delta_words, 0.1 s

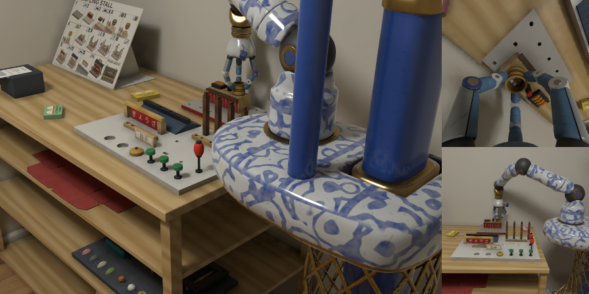R 65 543 1600, -1 100 0, -89 -1 46, 33, tips 0 -23 146, 21 13 146, -22 13 146. Base. Camera 647, 1 43 90, 100 -1 0

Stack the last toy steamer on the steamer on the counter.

R right 0 open 2t500499500i501501500m499501500
